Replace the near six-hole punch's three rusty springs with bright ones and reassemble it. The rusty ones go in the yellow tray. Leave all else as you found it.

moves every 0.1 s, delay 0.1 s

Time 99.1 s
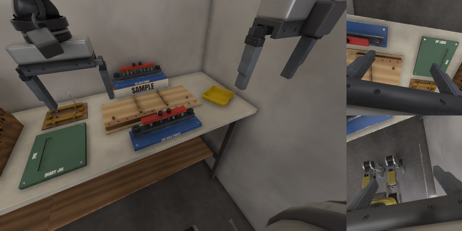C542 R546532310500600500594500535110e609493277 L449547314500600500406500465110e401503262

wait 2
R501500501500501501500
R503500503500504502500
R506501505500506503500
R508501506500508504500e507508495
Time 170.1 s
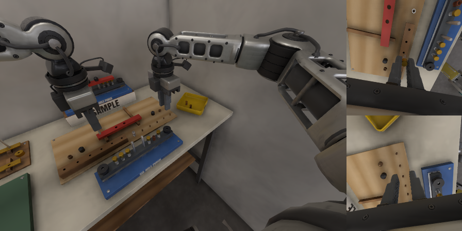C542 R493579347500600500564500423022e561526323 L445570315500600500564500423011e401502261

R487499448e496494500 L460505495e482504481
R488501452 L472504497
R490502459 L484503499
R493504472 L493503499
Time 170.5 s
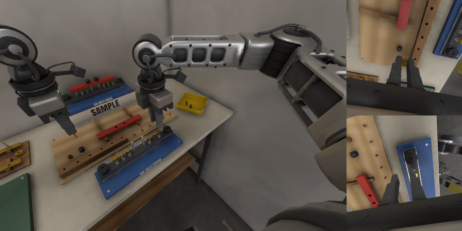C542 R488578325500600501564500423022e560523323 L430571313500600500564500423011e392505253

R495503484
R498502493 L500500500
hold
hold
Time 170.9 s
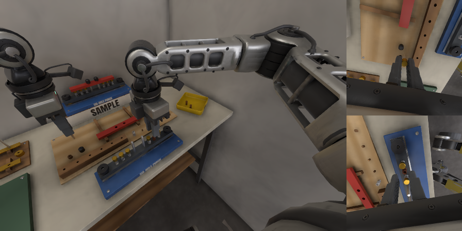C542 R486579319500600500564500423022e558524323 L428572313500600500564500423011e391505252

R500500500
R500501500
R500507500
R500514500
R500516500
R500515500
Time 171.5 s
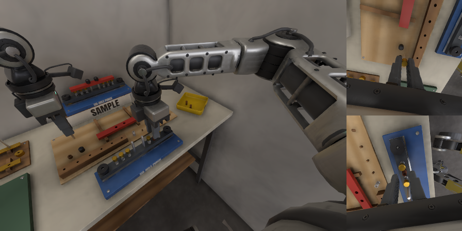C542 R486582319500600500564500423022e558525323 L428572313500600500564500423011e391505252

R500510500
R500505500
R500502500
hold
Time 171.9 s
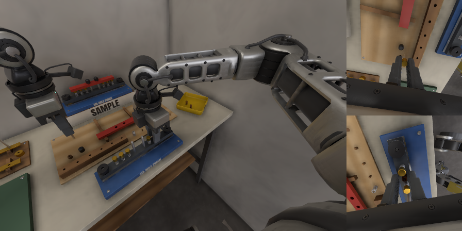C542 R486587319500600500564500423022e558528324 L428572313500600500564500423011e391505252

hold
R500500500500500500478
hold
hold
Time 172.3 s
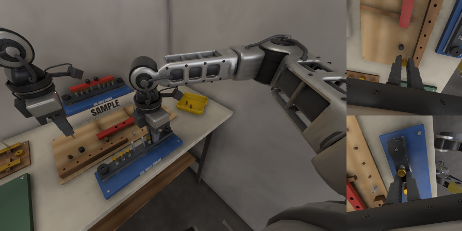C542 R486587319500600500564500423009e558528324 L428572313500600500564500423011e391505252

hold
R500496500
R500491500
R500483500
R500476500
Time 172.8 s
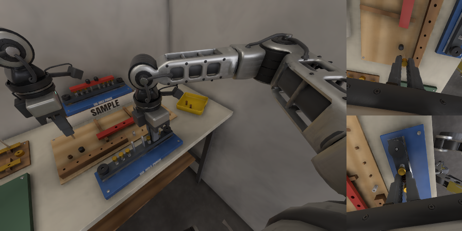C542 R486585319500600500564500423009e558527323 L428572313500600500564500423011e391505252

R506475510
R517481527
R526489540
R529496545
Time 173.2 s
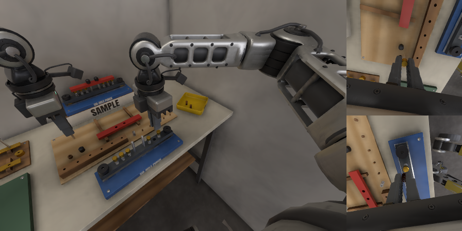C542 R489576324500600500564500423009e561523323 L428572313500600500564500423011e391505253

R530502546
R530506546
R530509546e513502497
R529510545
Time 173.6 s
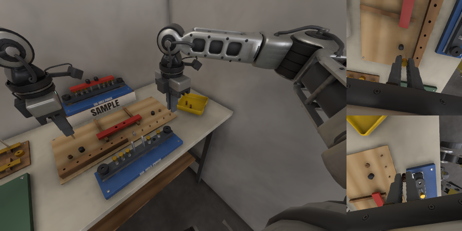C542 R502576344500600499564500423009e571525321 L428572313500600500564500423011e391505252

R528510545
R529513544
R527514541
R523514536
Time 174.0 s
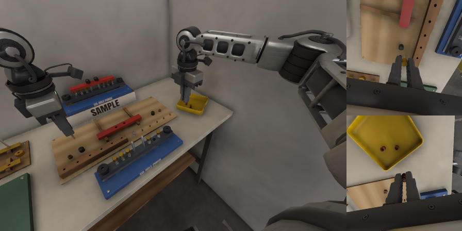C542 R515581363500600499564500423009e573527320 L428572313500600500564500423011e391505252

R517512528
R511510518
R506506509
hold
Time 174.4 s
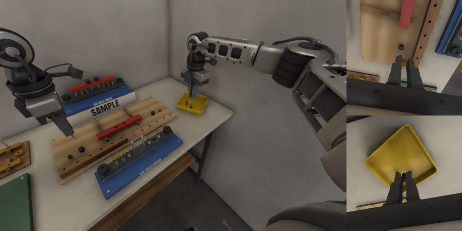C542 R524586375500600500564500423009e571530321 L428572313500600500564500423011e391505252

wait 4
R499500500
hold
R499500500
hold
hold
R502505502
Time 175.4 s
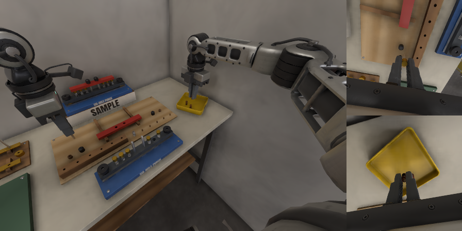C542 R524587376500600500564500423009e571530321 L428572313500600500564500423011e391505252

R504510504
R504514503
R501515501
R500514500
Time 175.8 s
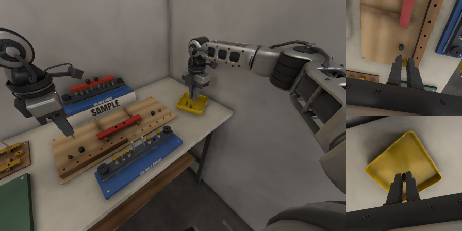C542 R525590377500600500564500423009e571531321 L428572313500600500564500423011e391505252

R500510500
R500506500
R500503500500500500513
hold
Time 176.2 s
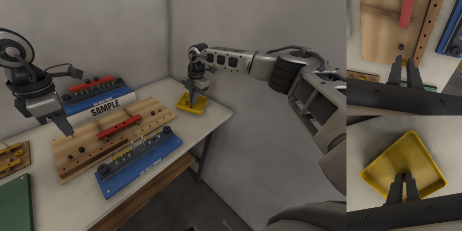C542 R525595377500600500564500423009e570533321 L428572313500600500564500423011e391505252

hold
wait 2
R500496500
R500491500
R500485500
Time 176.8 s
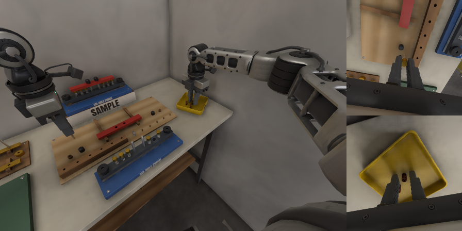C542 R525595377500600500564500423022e570533321 L428572313500600500564500423011e391505252

R498483498
R486485489
R473490478
R464493471
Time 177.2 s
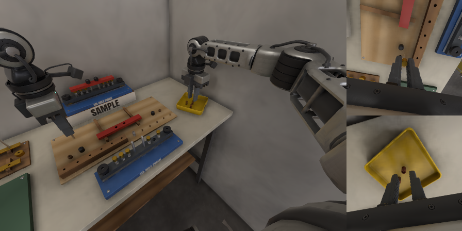C542 R523588375500600500564500423022e570531321 L428572313500600500564500423011e391505252

R462495469
R461497468
R460499467e483496503
R460499467e480496503
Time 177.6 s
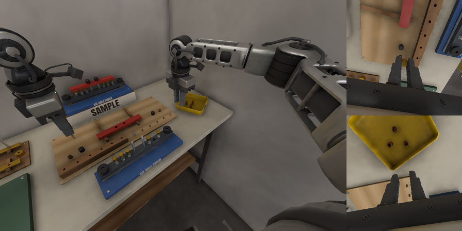C542 R506586362500600500564500423022e566530322 L428572313500600500564500423011e391505252

R461500467e477498503
R461501468e475499502
R461501468
R461501468
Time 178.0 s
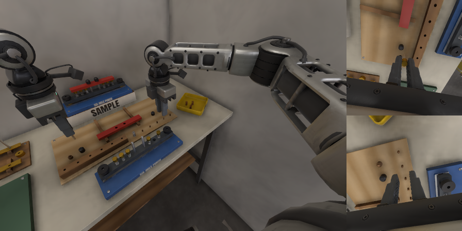C542 R489586348500600500564500423022e556529324 L428572313500600500564500423011e391505253

R462502468
R465503471
R470503476
R480504483
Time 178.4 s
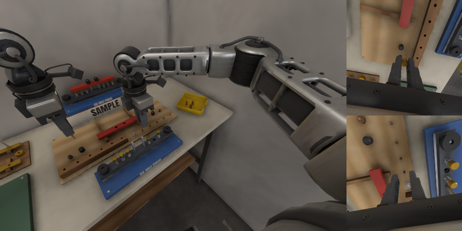C542 R472587335500600500564500423022e543529323 L428572313500600500564500423011e391505253

R488503490
R495502496
hold
hold
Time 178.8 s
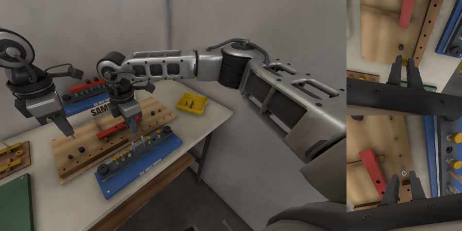C542 R466588330500600500564500423022e537529323 L428572313500600500564500423011e391505252

R500500500
R500501500
R500506500
R501511501
R501513501
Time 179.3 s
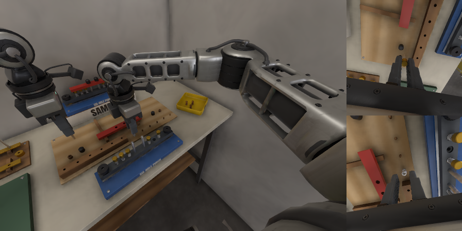C542 R466589330500600500564500423022e537530323 L428572313500600500564500423011e391505253

R500511500
R500508500
R500504500
hold
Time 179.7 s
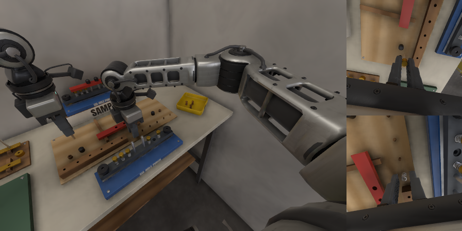C542 R466594330500600500564500423022e537532323 L428572313500600500564500423011e391505252

R500500500
R500500500500500500478
hold
hold
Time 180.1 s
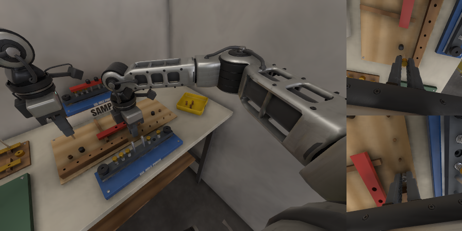C542 R466594330500600500564500423009e537533323 L428572313500600500564500423011e391505252

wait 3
R500497500
R500494500
R500490500
R501487499
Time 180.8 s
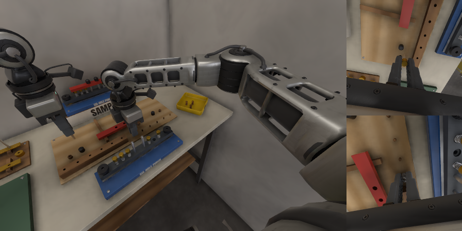C542 R466593330500600500564500423009e538532323 L428572313500600500564500423011e391505252

R508483495
R517480491
R524478487
R528477485
